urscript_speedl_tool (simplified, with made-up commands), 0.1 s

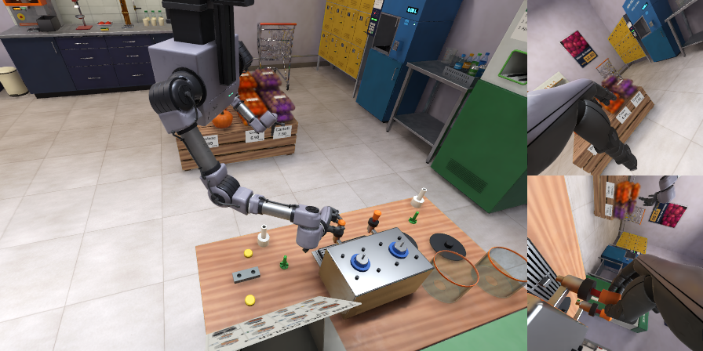R 320 794 669, 90 41 15, -16 0 99, 21, tips 14 27 124, 22 62 126, 5 64 125, -12 43 55, -28 40 51. L 87 824 1465, 5 93 38, -13 38 -92, 96, tips 15 12 123, 26 -105 124, 5 -106 125, -16 -106 122, -40 -102 103. Base. Camera 1038, 2 64 77, 100 -3 0

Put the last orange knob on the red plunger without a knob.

right: speedl(in_tool([-0.007, 0.001, -0.006, 0.00, 0.00, 0.00]), a=5)
right: rq_move(237)
right: set_thumb([-0.014, -0.089, 0.030])
right: set_index([0.009, 0.050, 0.021])
right: set_middle([0.000, 0.044, 0.020])
right: set_ring([0.000, 0.000, 0.000])
right: set_little([0.000, 0.000, 0.000])
left: speedl(in_tool([0.000, 0.000, 0.000, 0.00, 0.00, 0.00]), a=5)
left: rq_move(0)
left: set_thumb([0.000, 0.000, 0.000])
left: set_index([0.000, 0.000, 0.000])
left: set_middle([0.000, 0.000, 0.000])
left: set_ring([0.000, 0.000, 0.000])
left: set_little([0.000, 0.000, 0.000])
set_base([0.000, 0.000, 0.00])
